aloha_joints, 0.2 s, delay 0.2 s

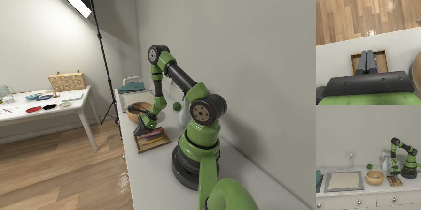R joints 29 54 135 103 50 -27, 269 -23 66, 46 45 -77, 70 -71 0, 2. Camera 35 296 433, 33 -81 -48, -92 -38 0
[0.502, 0.951, 2.354, 1.801, 0.879, -0.464, 0.02]

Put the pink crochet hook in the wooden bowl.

[0.562, 0.789, 2.320, 1.728, 0.800, -0.025, 0.00]
